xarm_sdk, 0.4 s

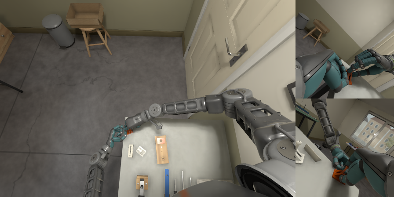R 372 6 27, 8 40 -91, 17 90 41, 6, tips 15 31 124, 16 60 125, 7 45 64, -10 42 57. L 374 22 8, -15 -97 -20, -99 14 5, 0, tips 18 -39 106, 19 -54 108, 7 -44 65, -10 -42 58. Base. Camera 209 -28 844, 31 -18 -93, -50 -87 0
right.set_servo_cartesian([372.3, 5.9, 27.5, 155.7, 0.0, 169.2])
right.set_gripper_position(55)
right.move_thumb(15.3, 31.4, 123.9)
right.move_index(15.5, 60.4, 125.2)
right.move_middle(6.9, 44.7, 64.4)
right.move_ring(-9.9, 42.2, 57.2)
left.set_servo_cartesian([374.0, 22.4, 8.0, 166.9, -78.3, -85.5])
left.set_gripper_position(0)
left.move_thumb(17.9, -38.7, 106.5)
left.move_index(18.8, -53.7, 107.9)
left.move_middle(6.8, -44.1, 65.1)
left.move_ring(-10.0, -41.9, 57.7)
base.move(0.0, 0.0, 0.0)

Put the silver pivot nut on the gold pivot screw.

right.set_servo_cartesian([371.6, 6.4, 26.5, 155.7, 0.0, 169.2])
right.set_gripper_position(0)
right.move_thumb(15.5, 38.4, 121.9)
right.move_index(16.4, 53.8, 123.4)
right.move_middle(6.9, 44.2, 64.4)
right.move_ring(-9.9, 42.2, 57.1)
left.set_servo_cartesian([373.1, 20.8, 8.0, 166.8, -78.3, -85.4])
left.move_thumb(17.8, -41.9, 104.7)
left.move_index(19.6, -50.5, 105.8)
left.move_middle(6.8, -44.1, 65.5)
left.move_ring(-10.0, -41.9, 57.6)
